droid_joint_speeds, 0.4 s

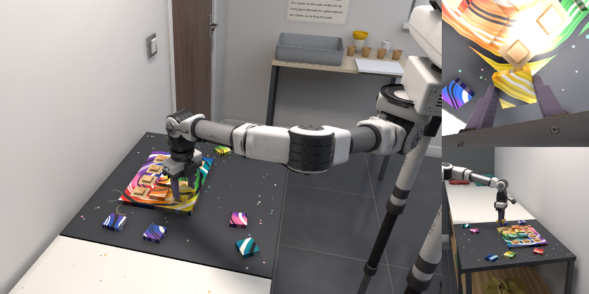R joints -54 102 102 86 77 79 2, 800 119 79, -1 0 -100, -52 -85 1, 49. Torso joints 639. Base. Camera 529 919 749, 17 -83 -52, -98 -22 3

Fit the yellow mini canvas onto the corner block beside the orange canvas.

[0.24, -0.03, 0.12, -0.21, -0.04, -0.07, -1.19, 0.57, 0.000, 0.000, 0.000, 0.000]
